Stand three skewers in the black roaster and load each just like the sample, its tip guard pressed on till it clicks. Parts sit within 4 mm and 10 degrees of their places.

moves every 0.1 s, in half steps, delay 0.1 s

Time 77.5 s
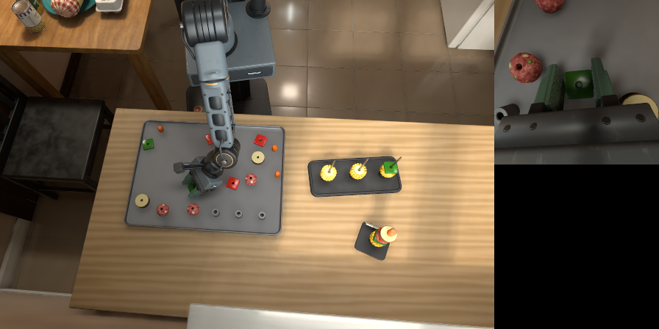C569 R445751319437571468454500589035e471647385

hold
hold
R500472500500500500493
R504446500500500500504
R524434502500494500500
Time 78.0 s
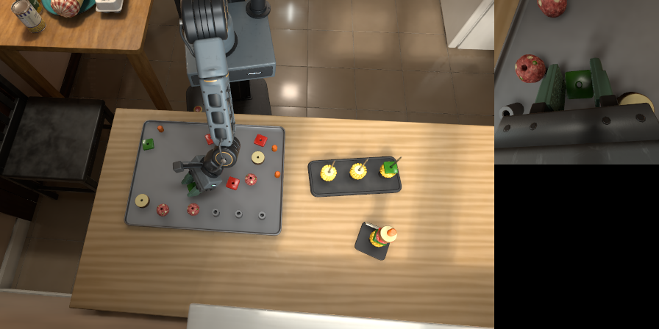C569 R445747319437571468454500589034e471646386

R550436502500486500500
R583442504500476500500
R605450504500470500500
R615454505500468500500
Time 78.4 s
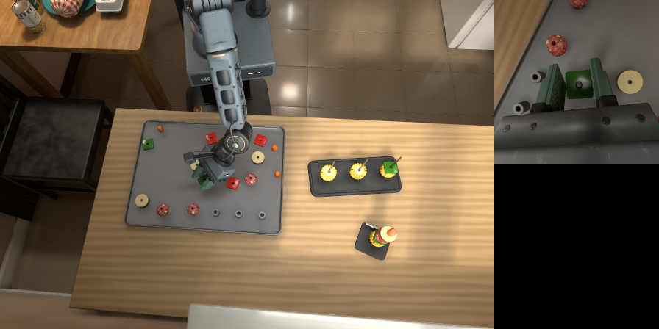C569 R459734319442570459442500582034e474637395

R619454505502466500500
R619454505502466500500
R619454505500466498500
R619456505500466498500
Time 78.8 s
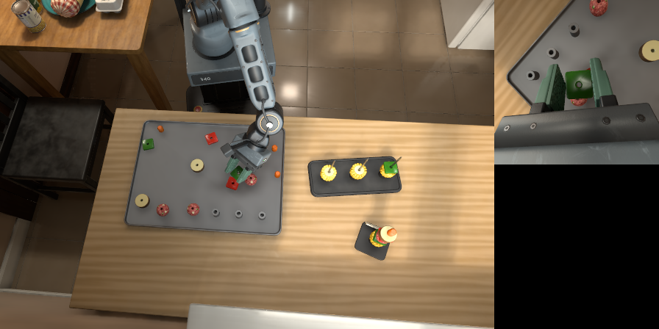C569 R485723321454571446424499565034e481631404

R619458505500466500500
R623460505500466500500
R623464506500468498500
R625470506500468498500
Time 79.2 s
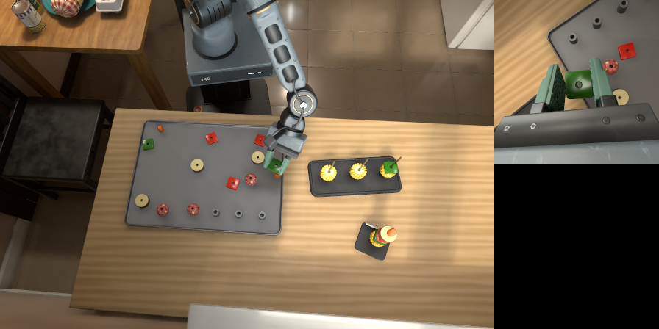C569 R512714322469571436410500543034e487629411

R625474506500468500500
R625480506500468500500
R627484508500468500500
R629490508500470500500
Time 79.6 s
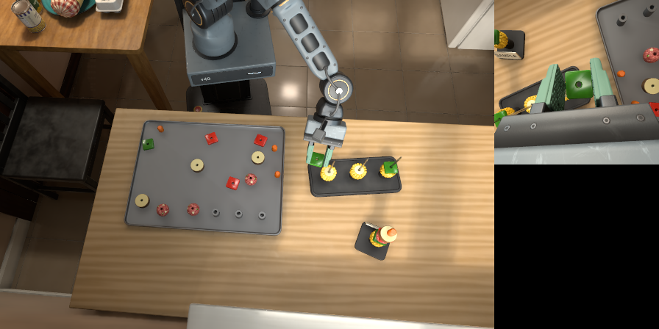C569 R540708324486571431402500520034e495631413

R627496506500472498500
R615504505500474498500
R595510505500478500500
R562522503500486500500
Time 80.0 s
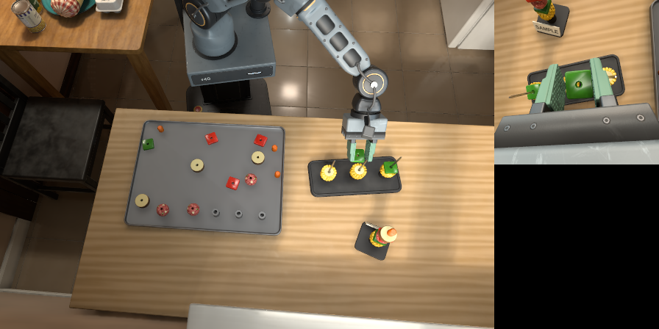C569 R567708325500571429400500500034e505639412

R532530502500494498500
R512522499
hold
hold
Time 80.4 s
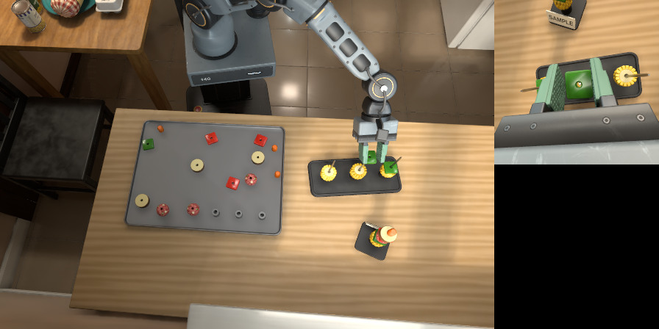C569 R574712326503571429400500495034e510644410

R498500500
hold
R500500500
R500504500
R500510500
R500518500
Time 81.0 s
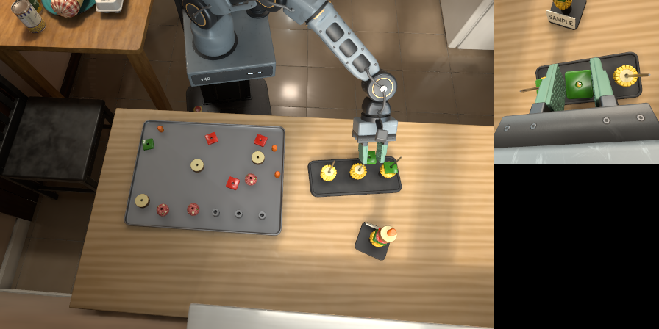C569 R573713326503571429400500495034e510644410

R500526500
R500542500
R500560500
R500568500
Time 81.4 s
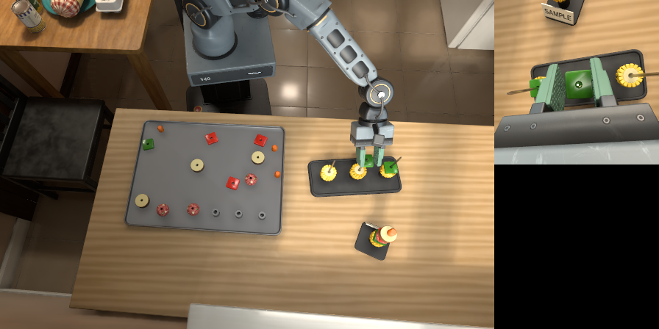C569 R573721326503571429400500495034e512647409

R500564500
R500552500
R500538500
R500522500500500500513
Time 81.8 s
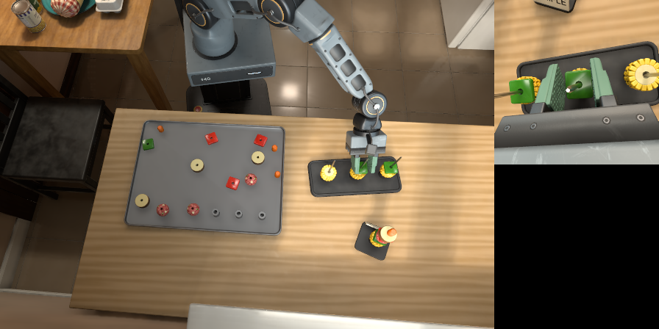C569 R573734326503571429400500495034e515653406

R500508500
hold
hold
hold
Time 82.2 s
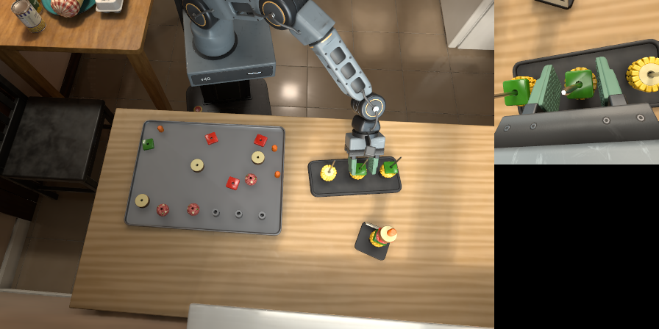C569 R574736326503571429400500495047e516654406

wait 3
R498470500
R498436500
R498404500
R494388502
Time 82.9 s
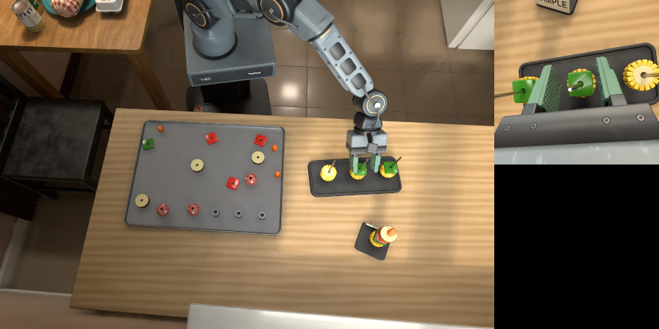C569 R573729326504571429400500495047e514651407

R464398507500504500500
R427422514500510500500
R395460516500516500500
R377490520500520502500
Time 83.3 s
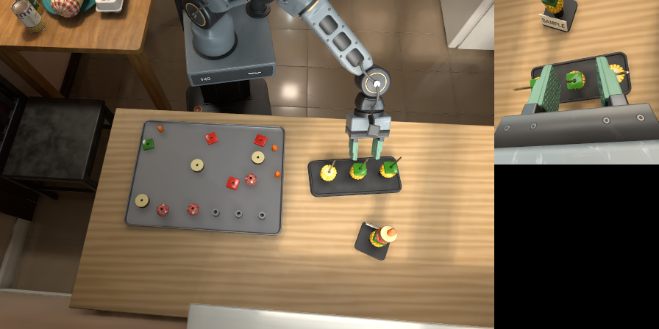C569 R565708327501570429400500499047e505638413

R371506522500522502500
R369512522500524500500
R369518522500526500500
R369522522500528500500
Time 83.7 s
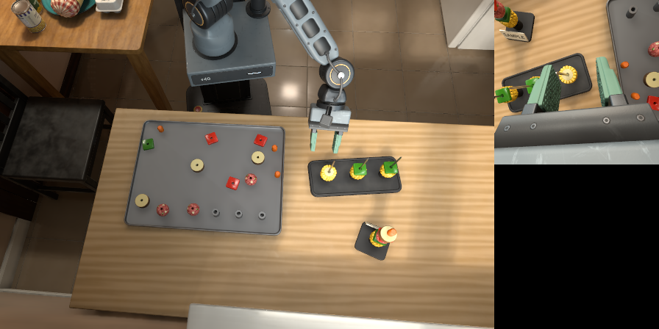C569 R538707332490570430401500514047e492627419

R369524522500528500500
R371528524502530502500
R371532524502532502500
R373534522500532500500
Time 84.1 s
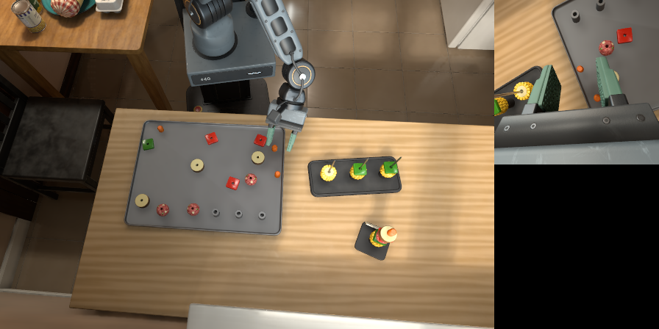C569 R509712337476571434406500535047e482622423

R371534524500534500500
R371536524500536502500
R371536524500538502500
R373536524500538500500
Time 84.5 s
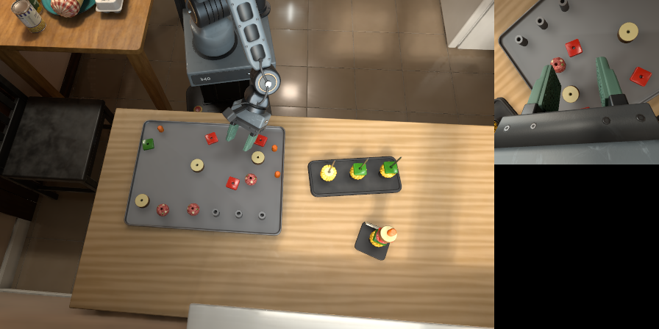C569 R481719342460571442418500557047e475621423

R374534526500540500500
R374534526500542502500
R374536526500542502500
R374536526500542500500
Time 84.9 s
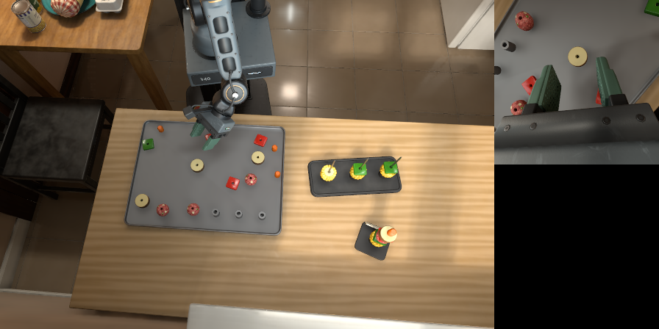C569 R453727348445571456438500579047e470622418

R374536526500542500500
R376534526500542502500
R380534525500540502500
R386532525500536500500
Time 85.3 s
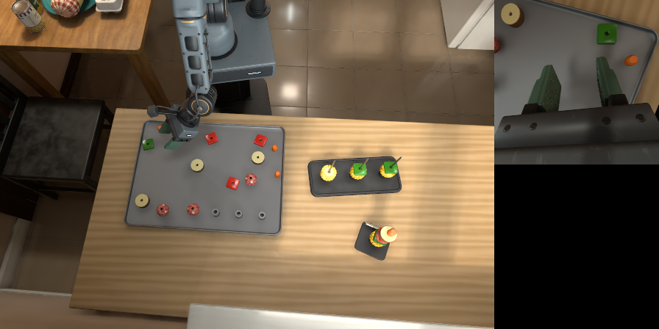C569 R426734354434571476466500594047e461625409

R407526521500528500500
R437518515500520502500
R468510506
R490504501500504500500
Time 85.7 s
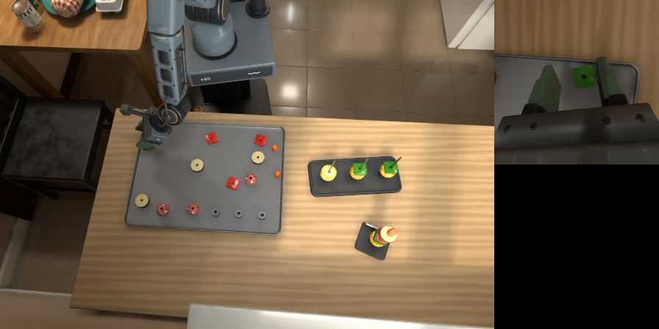C569 R406740358430571491487500599047e451630404

hold
hold
R500518500500496500500
R500534500500492500500
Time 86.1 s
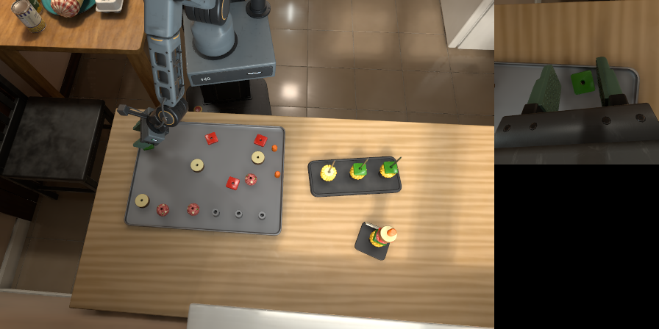C569 R404740358430571492488500599047e451630403

R500540500
R500538500500496500500
R500532500
R500522500
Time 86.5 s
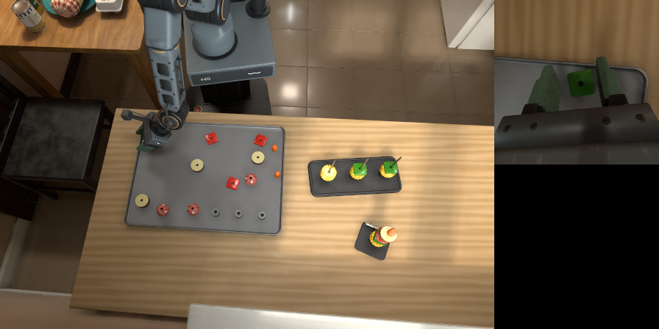C569 R404748359430571489484500599047e449635398

R500512500
hold
R500500500
R500498500500500500481
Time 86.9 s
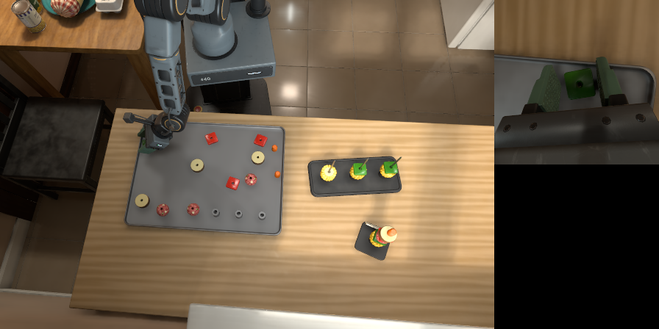C569 R404751359430571489484500599047e448637395

hold
R500500500
hold
hold
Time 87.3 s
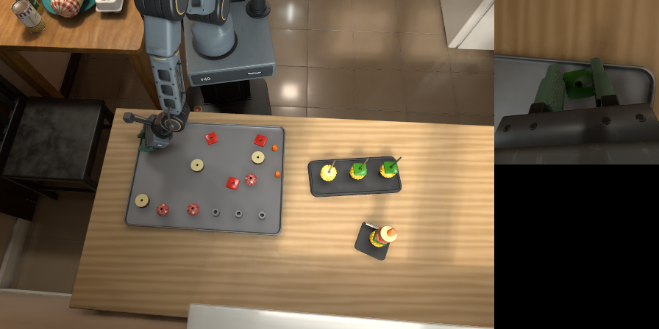C569 R404751359430571489484500599035e448637396

hold
hold
R500500500500500500493
R500500500500500500504
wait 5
R502472500
R506444500500498500500
R530434494500490500500
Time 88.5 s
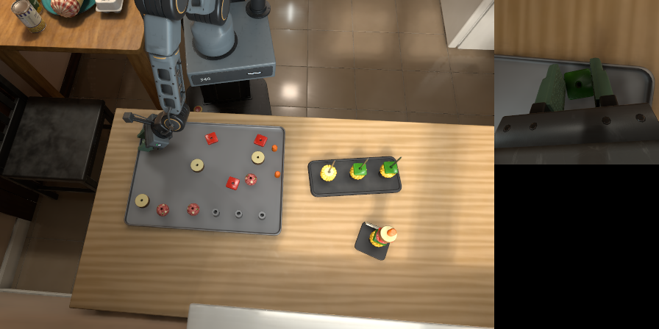C569 R404749358430571489484500599034e449635397

R557438486500482500500
R586446477500472500500
R608454474500464500500
R618458471500460500500
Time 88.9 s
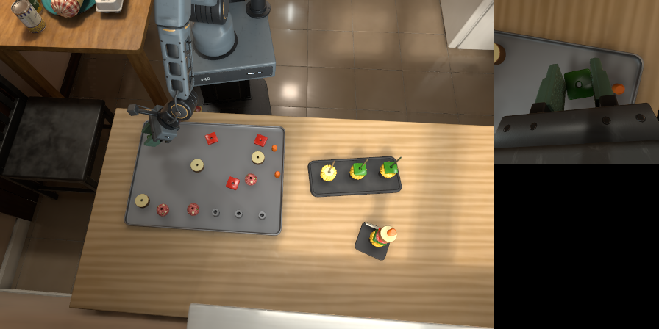C569 R416735355433571479470500596034e457626408

R622458470500458500500
R622458470500458500500
R622458470500458498500
R622458468500458498500
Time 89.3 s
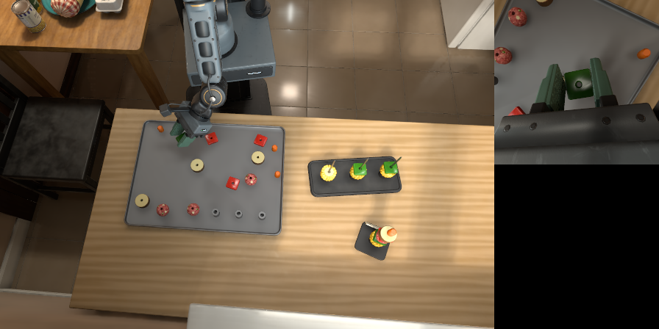C569 R443725349442570459442500582034e466621419

R622460470500458500500
R624462470500458500500
R626464470500460498500
R628468468500460498500
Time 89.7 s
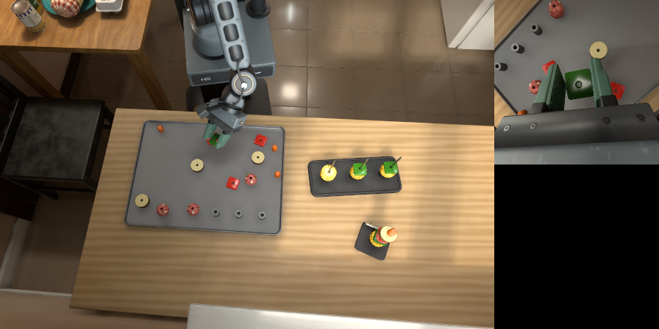C569 R471716343457570443420499560034e471619426

R630472468500462500500
R630476470500464500500
R630480470500464498500
R630484470500466498500
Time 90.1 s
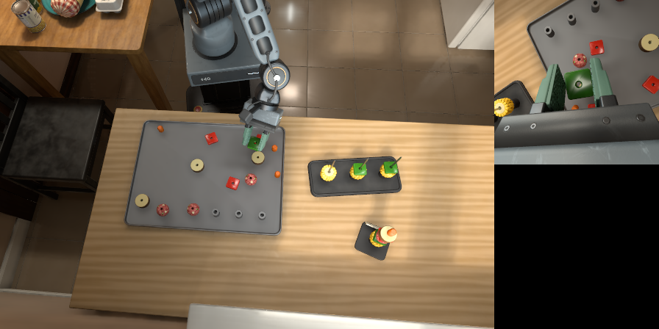C569 R499710336475570434406499535034e477620425

R632490470500468500500
R632494470500470500500
R630498472500472498500
R618504475500476498500
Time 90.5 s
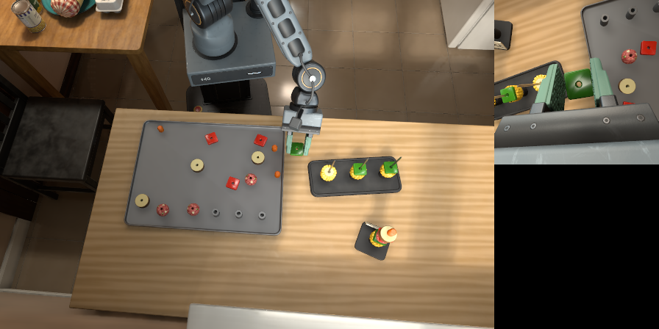C569 R528707330491571430401499511034e487625419

R601510478500480500500
R569520485500486500500
R535530491500492498500
R514522495
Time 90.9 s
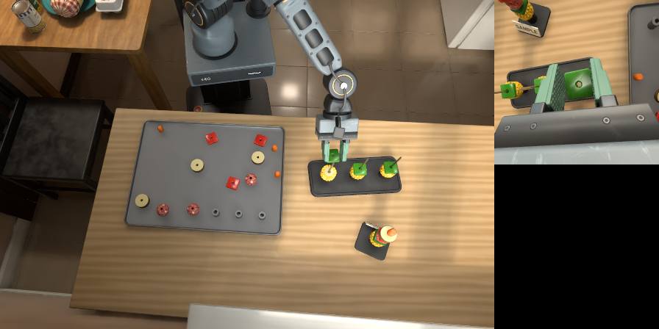C569 R549710326502571430400499497034e496632414

hold
hold
hold
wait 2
R500506498
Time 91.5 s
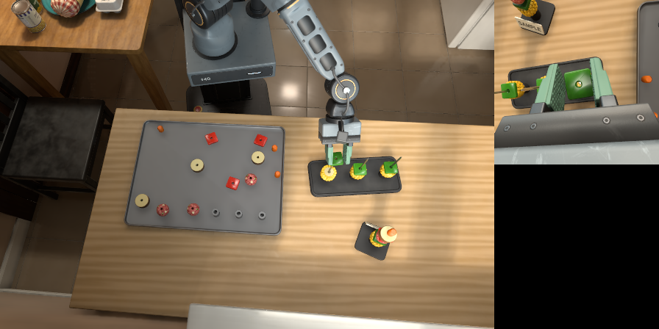C569 R551712325504571430400500495034e498633412

R500514498
R500524498
R500534500
R500550500
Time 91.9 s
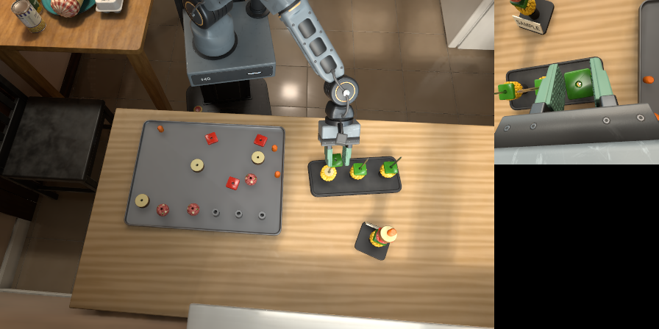C569 R551715325504571430400500495034e499634411

R500566500
R500568500498500500500
R500560500
R500544500
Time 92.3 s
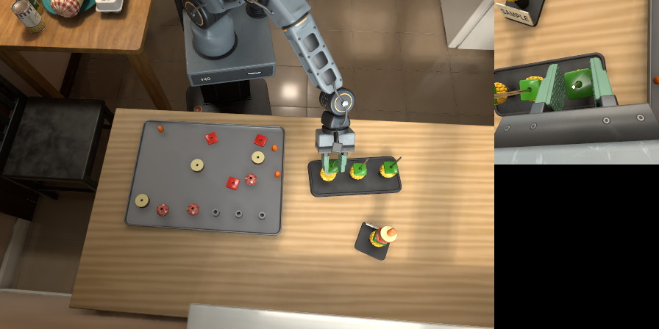C569 R551729325503571429400500495034e503640407

R500528500500498500513
R500514500
hold
hold
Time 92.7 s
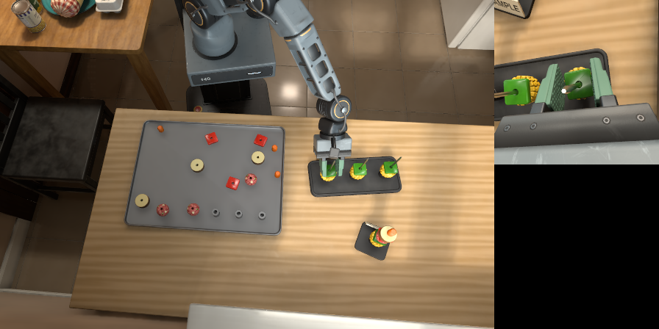C569 R551736325504571429400500495034e505643405

hold
hold
hold
hold
R498470500500500500503
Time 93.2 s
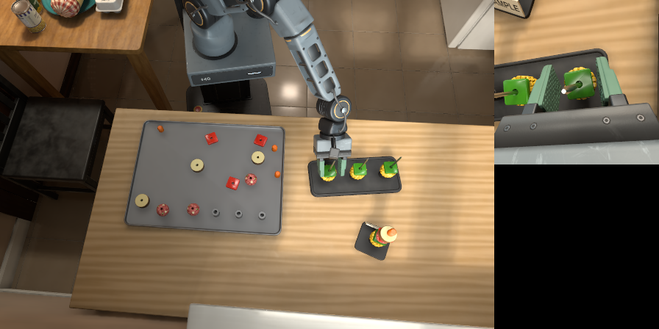C569 R551736325504571429400500495047e505643405

R498438500
R498408502
R494392500502502500500
R468398500502508500500
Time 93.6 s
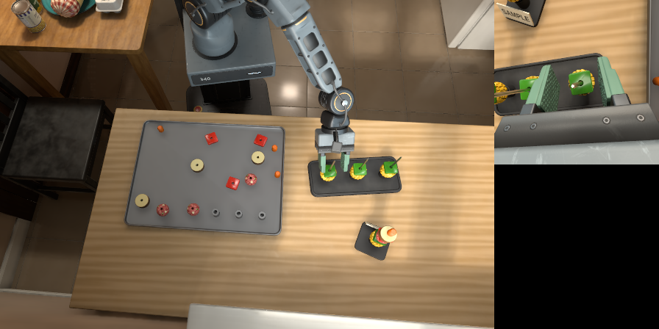C569 R551723325504570429400500495050e501637409

R436422499500512500500
R408478497500518500500
R391530494500522500500
R389562495500522502500
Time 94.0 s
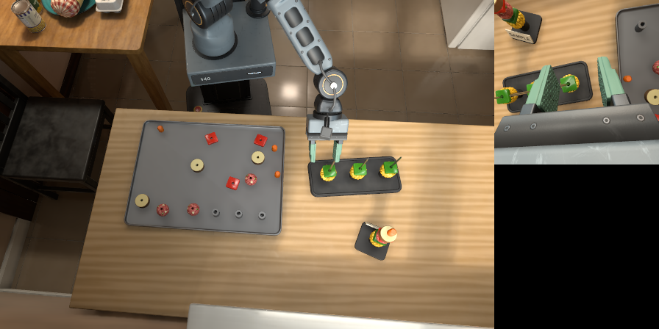C569 R538708325498571429400501504050e491628415

R393572496500522502500
R396576498500524500500
R400576498500524500500
R402574498500522500500
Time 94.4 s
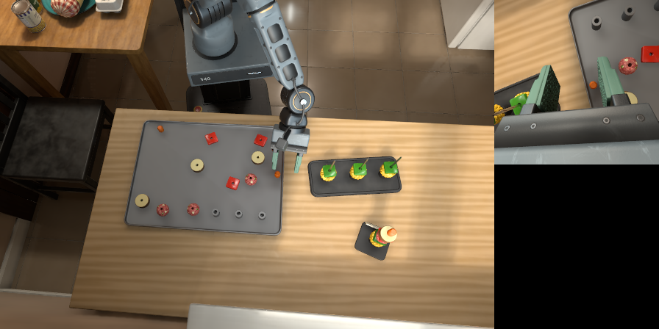C569 R514723324486571431402500521050e487629411

R408570497498522500500
R428556500500518502500
R450538500500512502500
R474518500
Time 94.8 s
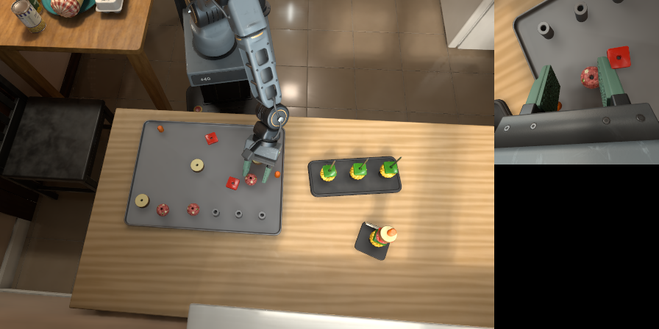C569 R495738323475571434407500536050e485634402

R492504501500502500500
hold
hold
R500516500
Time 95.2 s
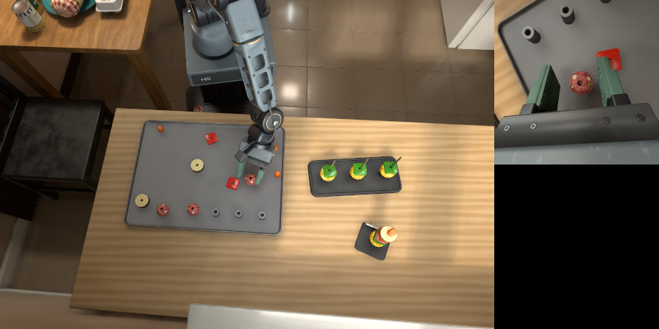C569 R491740324473571435408500538050e484635401

R500532500
R502538500
R502534500
R500528500
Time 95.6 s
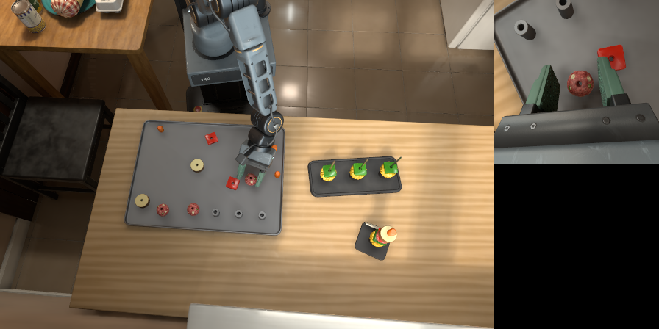C569 R491746324473571435408500538050e486638398

R500522500
R500512500
hold
hold
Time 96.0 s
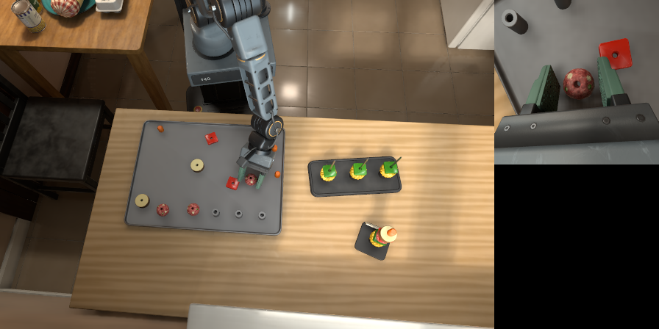C569 R491751324473571435408500538050e487641395

R500500500500500500480
hold
hold
hold
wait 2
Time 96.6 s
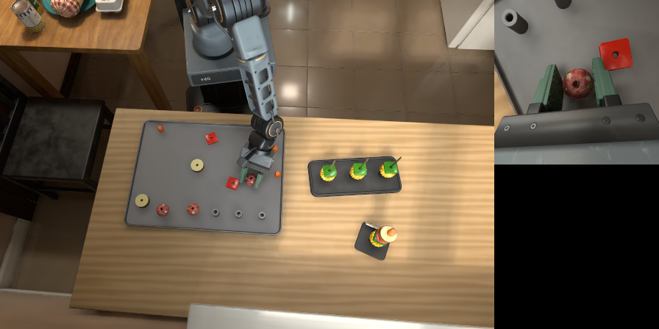C569 R491751324473571435408500538037e487641395

hold
hold
R500474500500500500494
R504448500
R516432503500496500500
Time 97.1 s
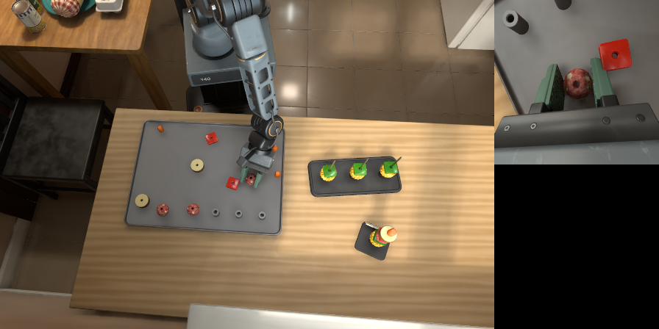C569 R491748323473571435408500538035e487640396

R536428503500494500500
R562426503500490500500
R586426501500486500500
R598430502500484500500
